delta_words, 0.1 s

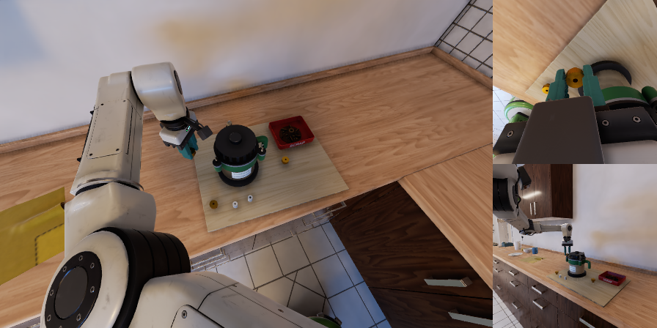R -169 451 320, 0 100 0, 33 0 94, 25. Base. Head -14 59. Camera 600, 0 86 52, 100 0 0

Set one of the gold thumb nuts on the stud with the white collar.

R right 33 up 43 away 26 ccw 26 close 24 B500500500 E500500
